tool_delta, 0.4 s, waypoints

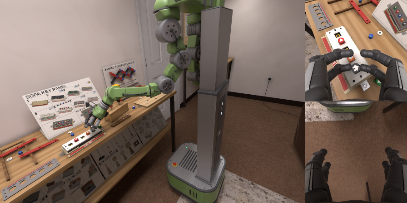R 515 721 1268, 1 100 0, -78 1 63, 126, tips 18 -74 147, 18 74 147, -18 74 147, -18 -74 147. L -420 441 661, -69 68 -25, -35 -1 94, 12, tips 18 15 129, 18 -13 129, -18 -17 130, -18 16 130. Base. Camera 1330, -4 43 90, 100 9 0

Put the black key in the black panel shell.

R500500500500500500500i500500500m500500500r500500500 L493503507i500500500m500503499r500497499 B500500500
